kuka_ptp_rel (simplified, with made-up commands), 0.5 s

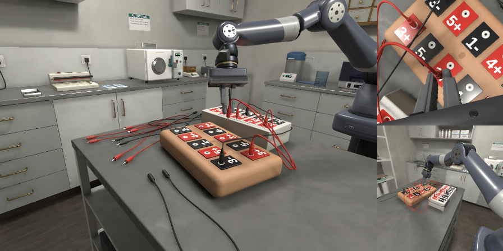R joints 29 66 32 23 81 -85, 679 -238 1001, 22 32 -92, 81 -59 -2, 11. Torso joints 549. Base. Camera 1168 160 1170, -61 -72 -34, -77 64 2

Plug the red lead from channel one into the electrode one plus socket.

PTP_REL {A1 2.07, A2 4.44, A3 -2.28, A4 7.78, A5 -1.46, A6 -5.90}
GRIP(0.1)
